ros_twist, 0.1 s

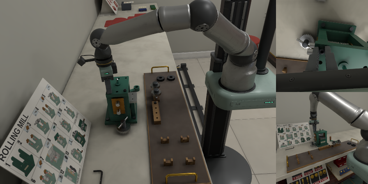R 149 -589 184, 0 0 -100, -98 -22 0, 12. Base. Camera 973 -439 718, -83 -3 -56, 1 100 -7

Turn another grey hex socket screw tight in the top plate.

twist: {linear: {x: -0.002, y: -0.003, z: 0.000}, angular: {x: 0.00, y: -0.01, z: -2.07}}
gripper: {position: 0.000}
cmd_vel: {linear: {x: 0.000, y: 0.000}, angular: {z: 0.00}}
